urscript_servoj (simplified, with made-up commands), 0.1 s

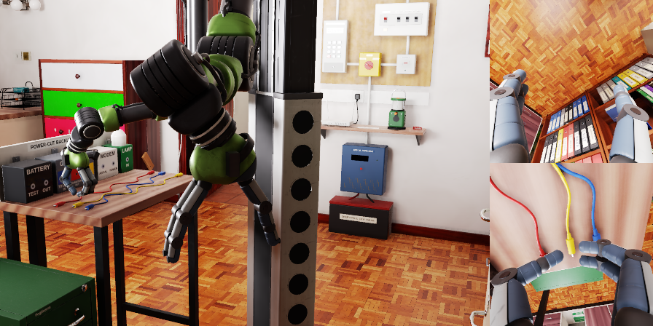R joints 0 -8 87 -35 -59 -115, 434 -271 835, -3 3 -100, -60 80 4, 20, tips 0 -19 130, 12 18 130, -12 18 130. L joints 58 33 61 -36 -113 -67, 316 716 1007, 0 0 -100, -100 0 0, 126, tips 0 75 145, 12 -74 147, -12 -74 147. Torso joints 795. Base. Camera 550 1373 1261, -37 -91 -20, -93 37 1
right: servoj([0.0050, -0.1395, 1.5260, -0.6050, -1.0349, -2.0022])
right: rq_move(214)
right: set_thumb([0.000, -0.019, 0.130])
right: set_index([0.012, 0.018, 0.130])
right: set_middle([-0.012, 0.018, 0.130])
left: servoj([1.0175, 0.5773, 1.0679, -0.6369, -1.9762, -1.1760])
left: rq_move(0)
left: set_thumb([0.000, 0.075, 0.145])
left: set_index([0.012, -0.074, 0.147])
left: set_middle([-0.012, -0.074, 0.147])
set_torso([0.795])
set_base([0.000, 0.000, 0.0000])

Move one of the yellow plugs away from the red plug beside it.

right: servoj([0.0057, -0.1385, 1.5121, -0.6047, -1.0142, -2.0109])
right: set_thumb([0.000, -0.020, 0.129])
set_base([0.000, 0.000, 0.0003])
